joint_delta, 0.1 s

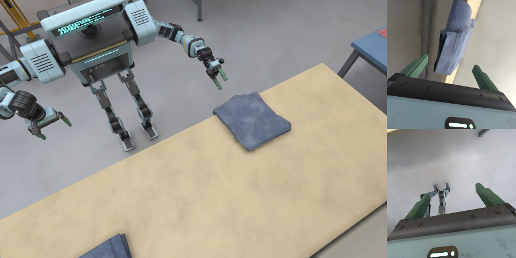R joints -28 107 74 124 107 -93 50, 401 -329 174, 0 6 -100, 2 -100 -6, 110. L joints -4 41 35 117 -118 26 -101, 458 536 33, 95 0 -31, 31 1 95, 108. Torso joints 354. Base. Camera 1187 -43 1058, -46 24 -86, 50 86 -3

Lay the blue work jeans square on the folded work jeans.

L504501485486510476484500 B500500500
